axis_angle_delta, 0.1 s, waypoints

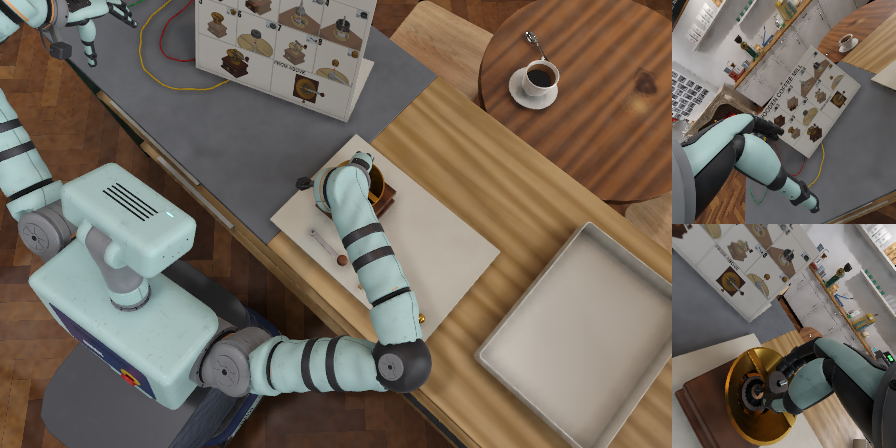R 547 -204 152, 1 -2 -100, 99 14 1, 33, tips 13 15 105, 18 60 105, 4 61 106. L 445 246 371, 0 0 -100, -100 0 0, 81, tips 13 10 103, 18 -89 104, 3 -90 105. Base. Camera 199 -383 1073, 25 17 -95, 56 -83 0

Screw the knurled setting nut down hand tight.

right position: 0.0 0.0 -0.1; rotation: 0.92 0.38 -0.04 0.4; gripper: 3.8; thumb: 0.0 -0.1 0.0; index: 0.0 0.5 0.0; middle: 0.0 0.4 0.0
left position: 0.0 0.1 0.0
base: 0.0 0.1 0.0
